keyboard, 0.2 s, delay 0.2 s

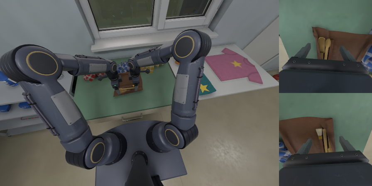R -36 609 426, -5 100 -1, 17 0 -99, 92. L -163 608 398, 5 100 1, -18 0 98, 98. Base. Head -10 60. Camera 1432, 0 87 49, 100 0 0

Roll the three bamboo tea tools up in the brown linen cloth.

R> a3 f16 L> d1 f15
